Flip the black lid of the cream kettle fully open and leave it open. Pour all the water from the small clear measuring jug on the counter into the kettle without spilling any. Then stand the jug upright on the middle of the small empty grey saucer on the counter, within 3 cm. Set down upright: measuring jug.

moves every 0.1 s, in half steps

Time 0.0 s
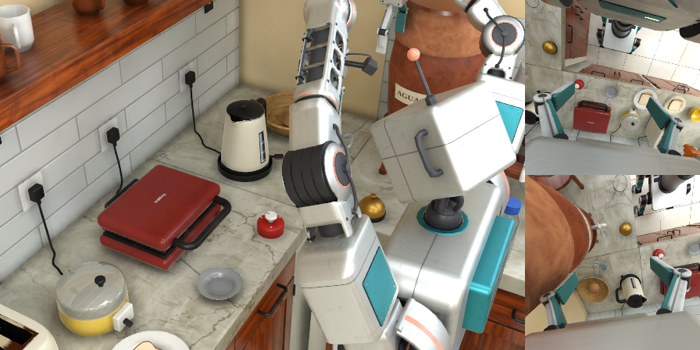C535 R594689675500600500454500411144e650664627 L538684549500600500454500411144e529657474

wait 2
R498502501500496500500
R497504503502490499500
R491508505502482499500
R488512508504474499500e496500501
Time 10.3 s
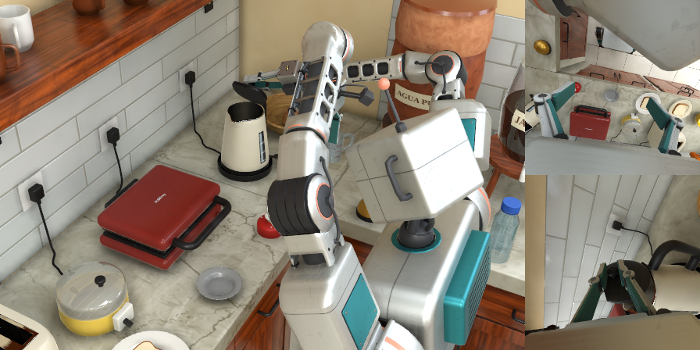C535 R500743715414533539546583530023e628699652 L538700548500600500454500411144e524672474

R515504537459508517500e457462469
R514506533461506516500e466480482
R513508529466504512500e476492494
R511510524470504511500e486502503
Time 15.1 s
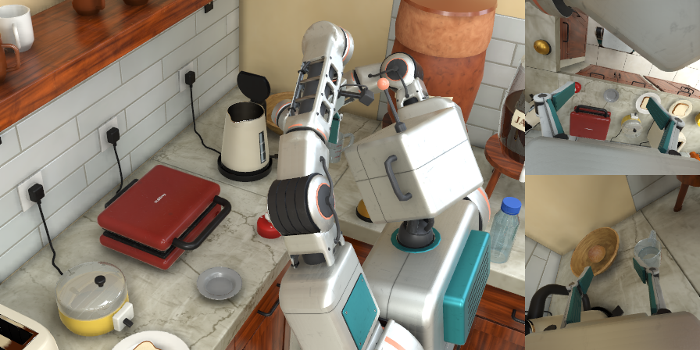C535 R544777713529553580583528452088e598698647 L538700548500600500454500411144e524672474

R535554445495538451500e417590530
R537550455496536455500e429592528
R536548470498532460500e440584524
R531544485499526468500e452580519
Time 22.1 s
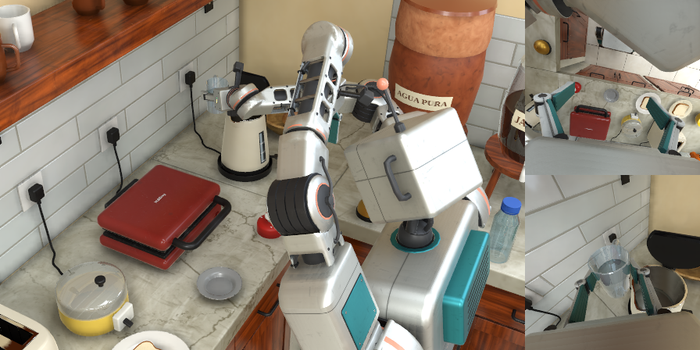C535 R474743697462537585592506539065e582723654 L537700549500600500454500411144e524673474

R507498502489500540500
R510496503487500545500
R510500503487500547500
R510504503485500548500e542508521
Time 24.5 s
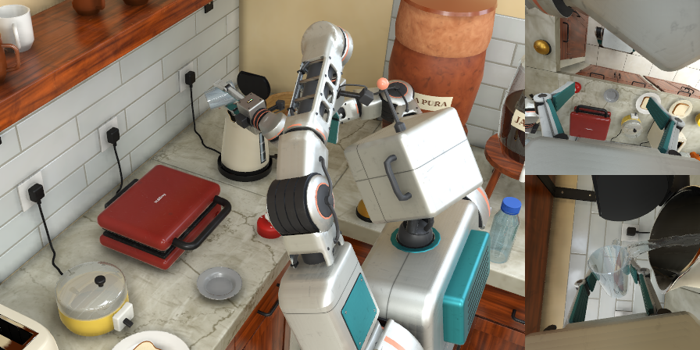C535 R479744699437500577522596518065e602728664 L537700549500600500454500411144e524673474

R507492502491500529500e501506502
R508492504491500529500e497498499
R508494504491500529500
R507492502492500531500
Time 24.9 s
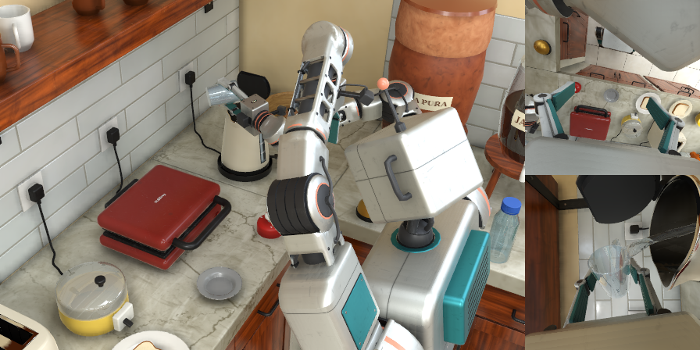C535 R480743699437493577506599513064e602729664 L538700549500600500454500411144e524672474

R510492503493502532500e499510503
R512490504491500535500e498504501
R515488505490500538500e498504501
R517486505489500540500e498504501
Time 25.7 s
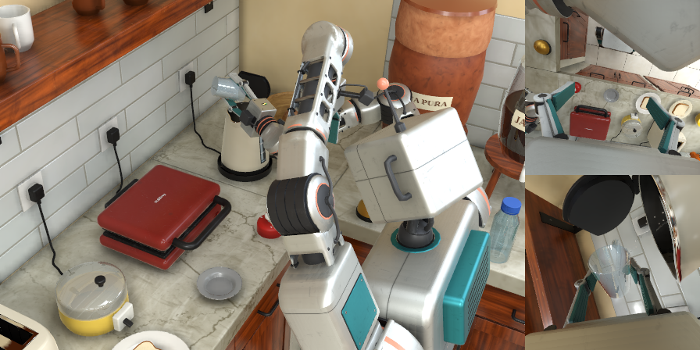C535 R484740700443477579465594502064e601731665 L538700549500600500454500411144e524672474

hold
R502498499498500507500
hold
hold
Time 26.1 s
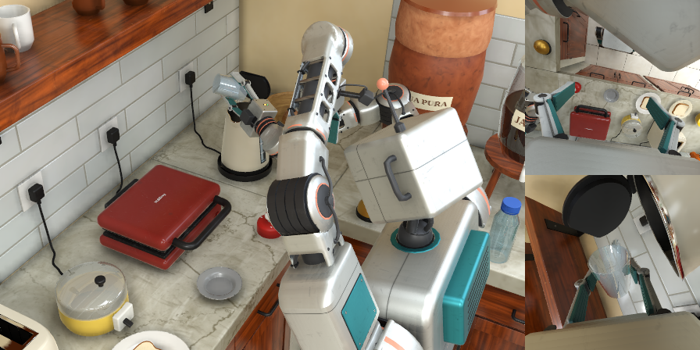C535 R485739700445475580459591500064e600731665 L537700549500600500454500411144e524673474

R500500500
hold
hold
hold
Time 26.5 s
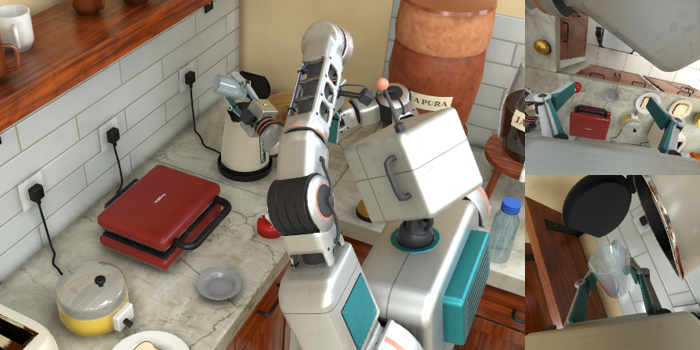C535 R485739700445475580459591500064e600731665 L538700549500600500454500411144e524673474

hold
hold
R497500499501500496500
R496502499502500489500
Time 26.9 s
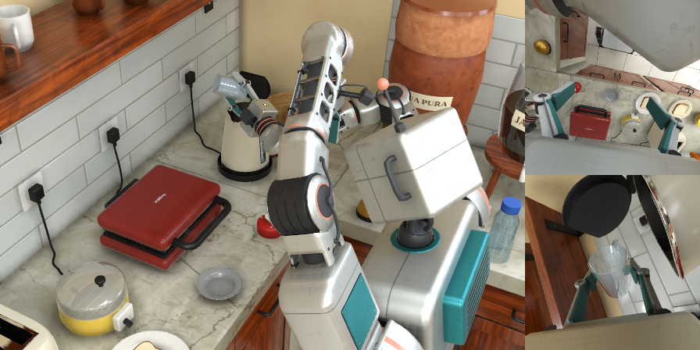C535 R485739701445476580460592500064e600731665 L538700549500600500454500411144e524673474

R490504497507500478500
R486508497510500469500
R483512493512500457500
R481516494513500448500
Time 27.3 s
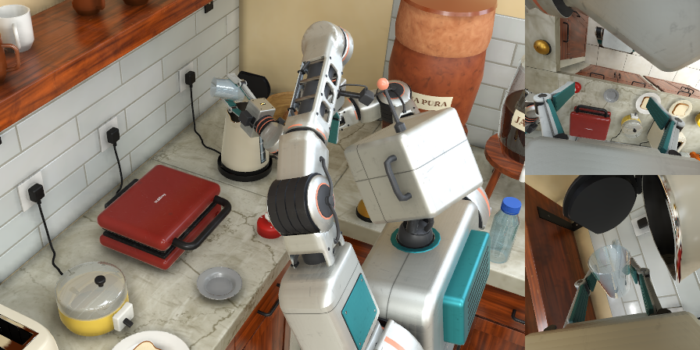C535 R483740700441481579475597505064e600728664 L538700549500600500454500411144e524673474

R481516494515500441500
R481516494516500439500
R481514494517500436500
R483514495517500434500
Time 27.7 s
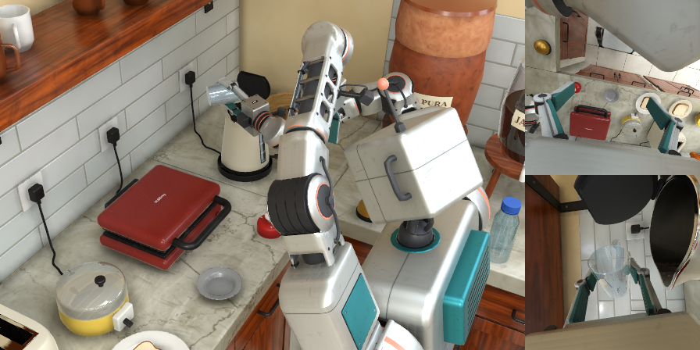C535 R480743699437494578509599515064e600720660 L538700549500600500454500411144e524673474

R488512496517500434500e493460479
R490510497517500434500e499480490
R485504488519498436500e492494495
R477496477519494436500e480494490
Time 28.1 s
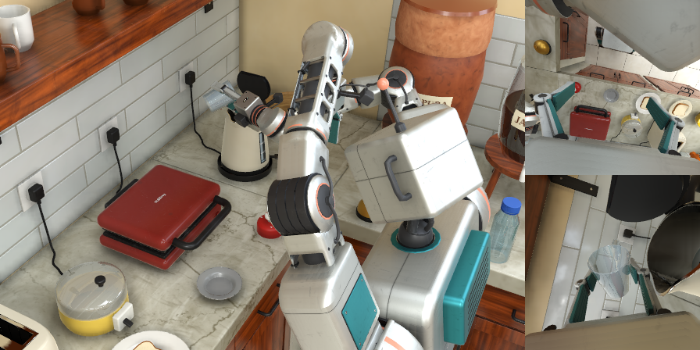C535 R478745698438508578540589523064e599715658 L538700549500600500454500411144e524672474

R469492449519486440500e478488487
R466494419520478444500e485488488
R473502389520468450500e494484489
R479512370520460455500e503492497
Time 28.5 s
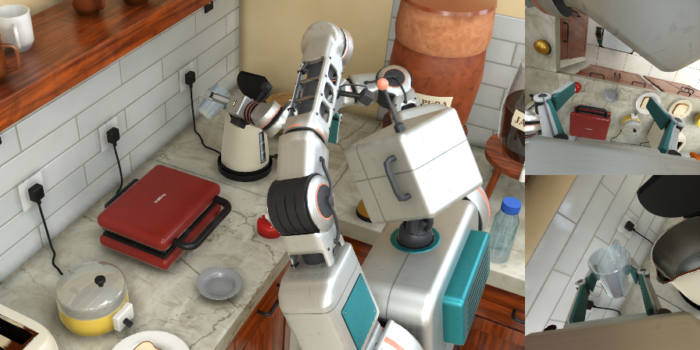C535 R472744687435522573566564539064e596713656 L537700549500600500454500411144e524673475

R487520356520456461500e511496502
R493526350519452465500e515500505
R501530349521450471500
R505534349521450475500
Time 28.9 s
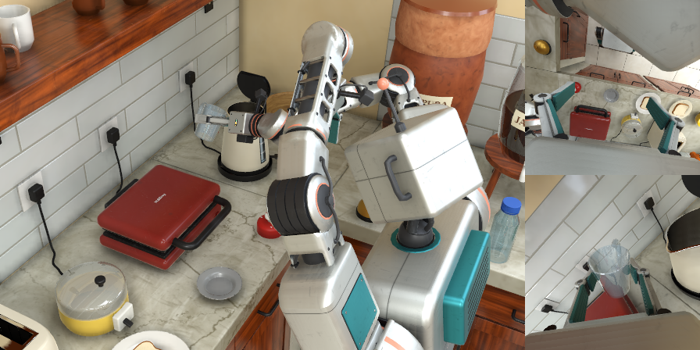C535 R471748662424529557564544563064e598712656 L537700549500600500454500411144e524672474

R509536348520450478500e512488498
R512538349520448480500e508492497
R515540348519448482500e504496499
R518542349521448486500e499496498
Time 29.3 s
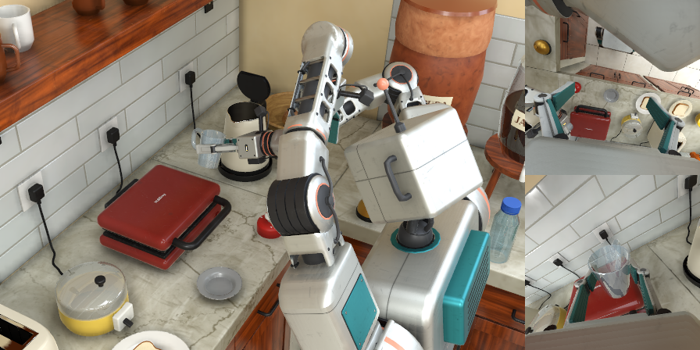C535 R472753640415533540550530582064e599710655 L538700548500600500454500411144e524673474

R521542350519448489500e495498498
R523544351520448491500e491502499
R526546353520448491500e487504500
R528548354519446493500
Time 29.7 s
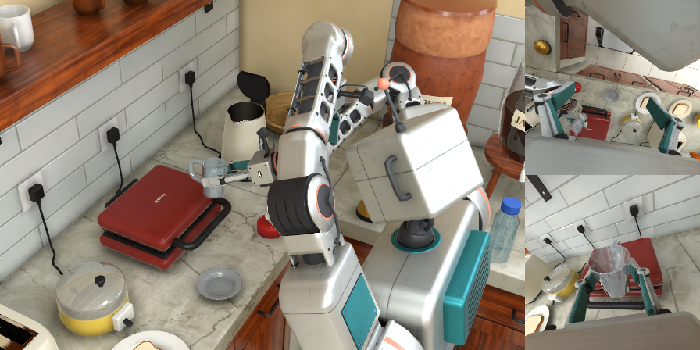C535 R476762612408536515522515597064e597710655 L538700549500600500454500411144e524673474

R530548353519446495500
R535550354518446498500
R536554357515444499500e468524501
R535558362511442500500e466540506
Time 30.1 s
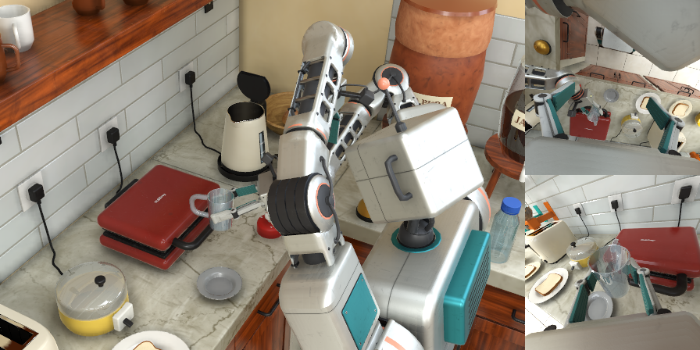C535 R482770588408537491491503600064e592711653 L538700548500600500454500411144e524672474

R532560376506444500500e467550514
R528558394503448501500e471560515
R518554421501454502500e481556518
R510548445500460500500e490554520
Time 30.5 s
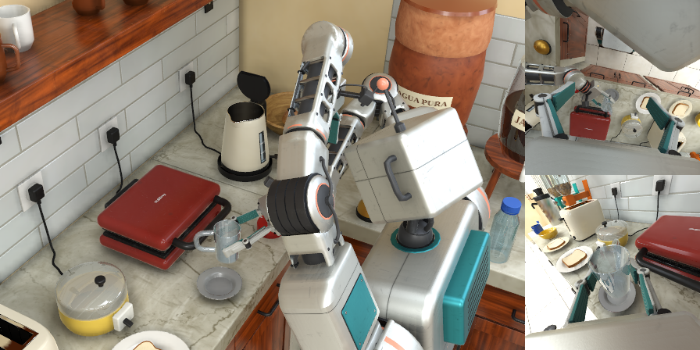C535 R487779569414538465462500593064e586720655 L537700549500600500454500411144e524673474

R502540470500468500500e495542515
R497530486498478501500e497528510
Re500516506
R497508499500494500500
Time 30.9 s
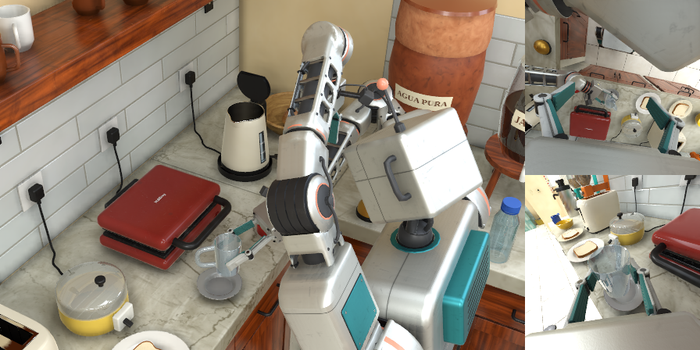C535 R487785565420537452449500586064e586725657 L537700549500600500454500411144e524673474

R500502500
hold
hold
hold
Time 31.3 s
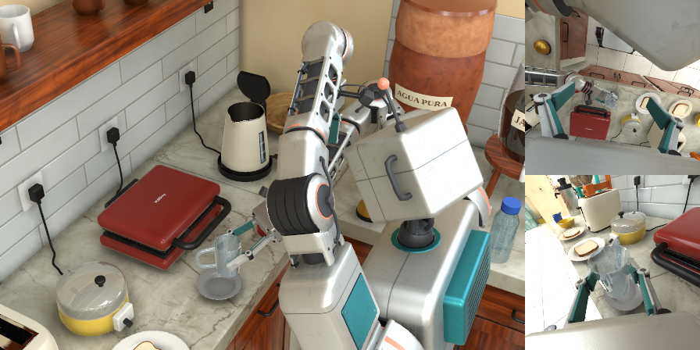C535 R487785565421538452448500585064e586725657 L538700549500600500454500411144e524672474

R492512501
R483524500
R475540501
R475550501
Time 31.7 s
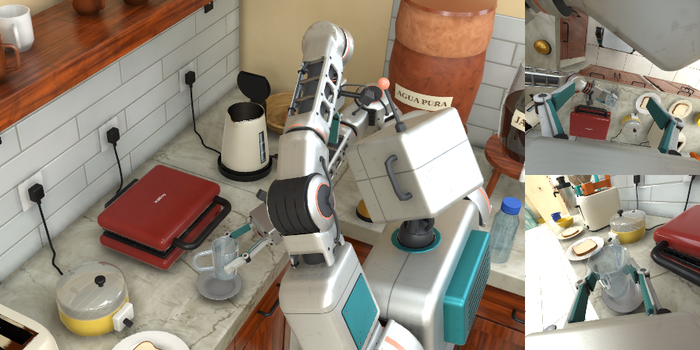C535 R485789565421538452448500585064e583728657 L538700549500600500454500411144e524672474

R479552501
R485548501
R492542501e486544503
R496536499e491536503
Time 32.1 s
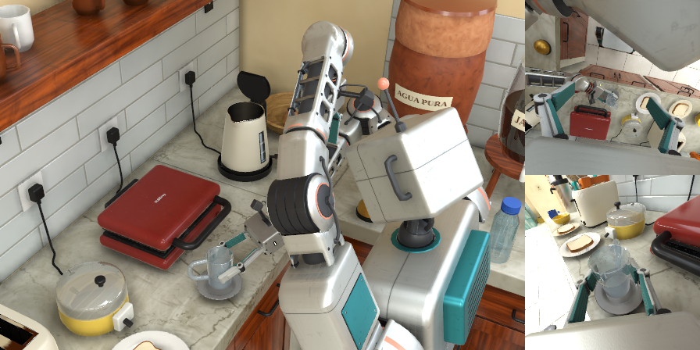C535 R482797565421538452448500585064e580735657 L538700549500600500454500411144e524672474

R498530501e495530504
R498520501e497522503
R500512500e499514503
Re497506499
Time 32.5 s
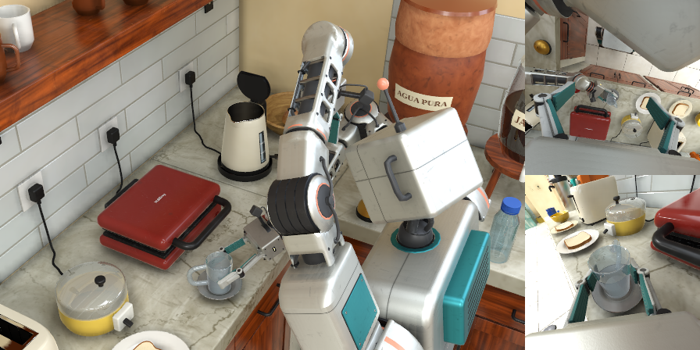C535 R481801565421538452448500585064e579740658 L538700549500600500454500411144e524673474

hold
hold
hold
hold
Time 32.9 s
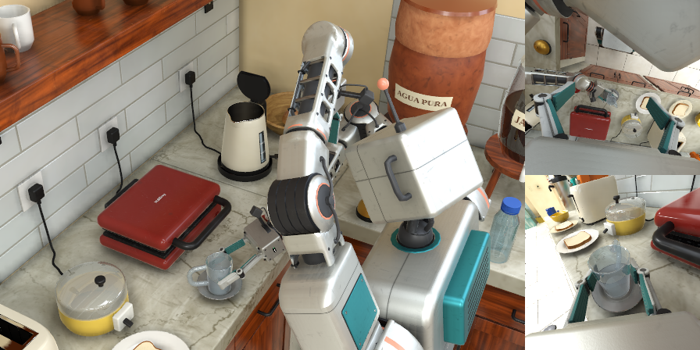C535 R481801565421538452448500585064e579740658 L538700549500600500454500411144e524672474

R500502500499500498519
hold
hold
hold
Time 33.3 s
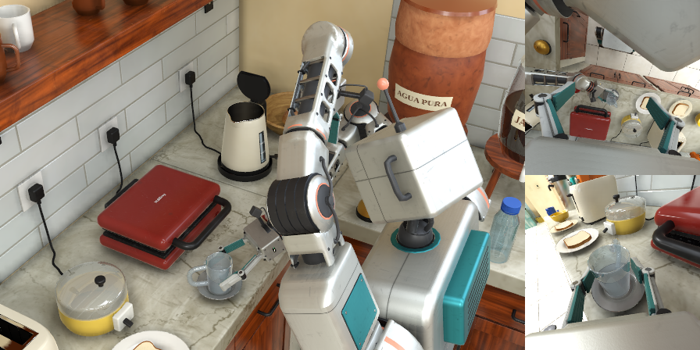C535 R481801565421538452448500585084e579739657 L538700549500600500454500411144e524673474

hold
hold
R506496504
R514490510
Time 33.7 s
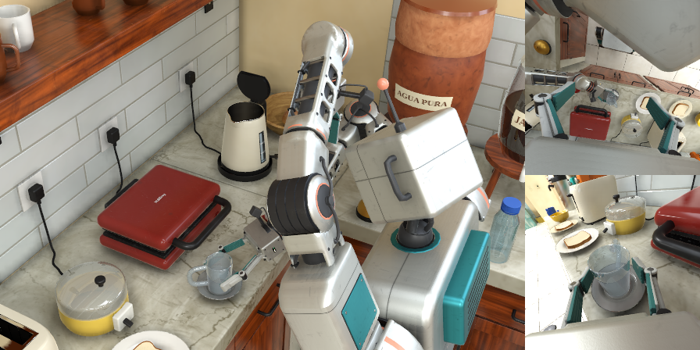C535 R481801565421538452448501585083e579739658 L538700549500600500454500411144e524673474

R530476519
R547462530
R559450534
R562442535e586458526
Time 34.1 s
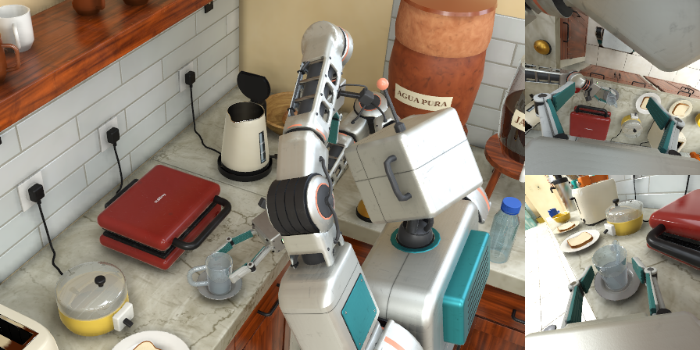C535 R488796569421538452448501586083e587735661 L538700549500600500454500411144e524673474

R553444530e576458517
R540452524500500500500
R524466515
R512480509
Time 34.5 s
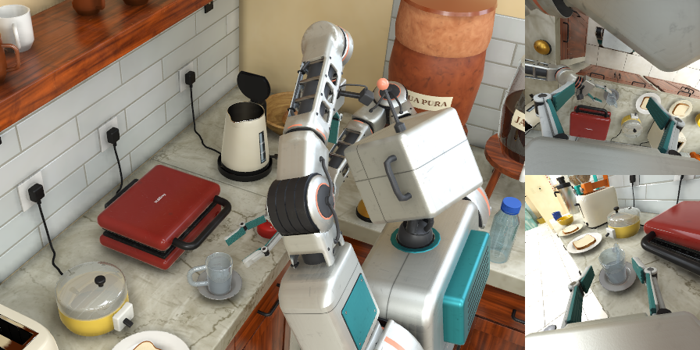C535 R496788574421538452448500586083e598728663 L538700549500600500454500411144e524673474

hold
hold
hold
hold
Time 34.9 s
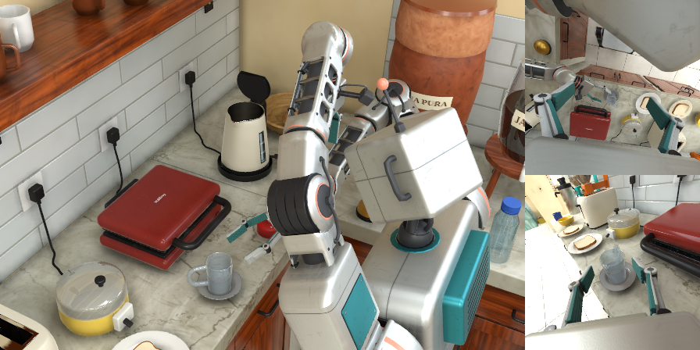C535 R496786574421538452448500586083e600727663 L538700549500600500454500411144e524673475

hold
hold
hold
hold
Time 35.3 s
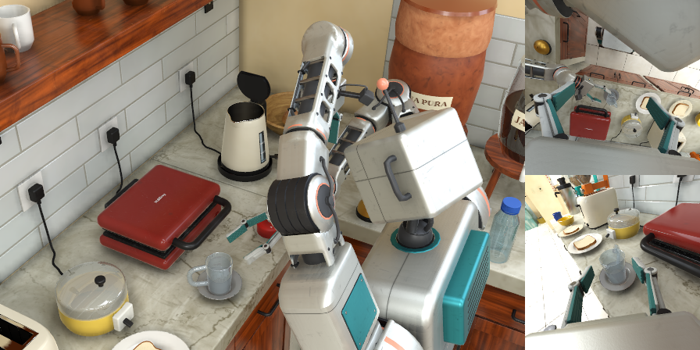C535 R496786574421538452448500586083e600727663 L538700549500600500454500411144e524673475

hold
hold
hold
hold
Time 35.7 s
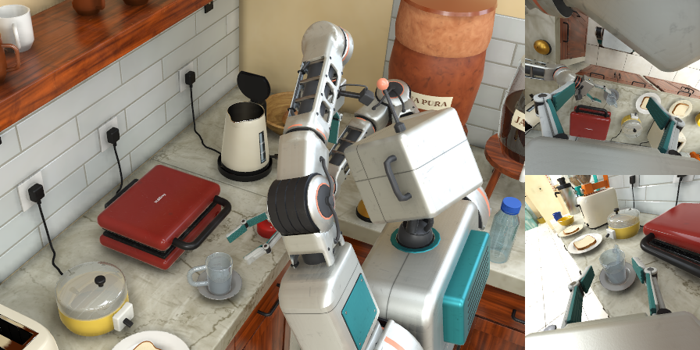C535 R496786574421538452448500586083e599727663 L538700549500600500454500411144e524673475

hold
hold
hold
hold
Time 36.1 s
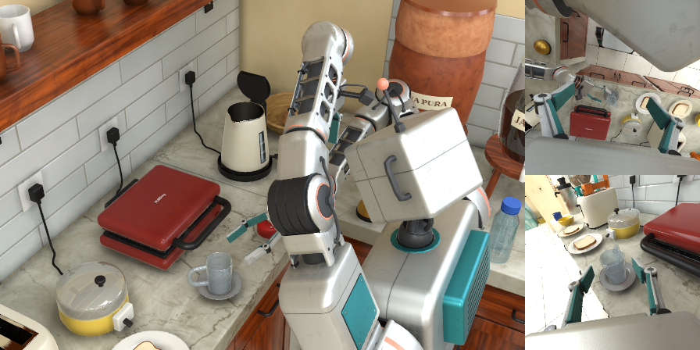C535 R496786574421538452448500586083e599727663 L538700549500600500454500411144e524673475

done
